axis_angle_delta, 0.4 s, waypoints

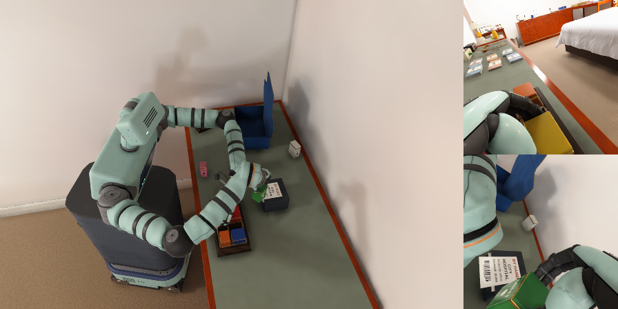R 611 -57 1016, 0 -1 -100, 52 85 0, 37, tips 13 13 105, 20 63 105, 5 63 106. L 462 -100 836, -47 -17 -87, -34 94 0, 57, tips 13 -4 104, 20 -73 106, 6 -73 106. Base. Camera 609 -734 1956, -10 65 -75, 99 15 0

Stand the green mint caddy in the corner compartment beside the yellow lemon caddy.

right position: 0.0 0.0 0.0; gripper: 2.2; thumb: 0.1 2.0 -0.4; index: 0.0 -0.9 -0.1; middle: 0.0 -1.0 -0.3
left position: 0.0 0.0 0.0; gripper: 6.7; thumb: 0.0 0.5 0.0; index: 0.0 -0.5 0.0; middle: 0.0 -0.6 0.0
base: 0.0 0.0 0.0
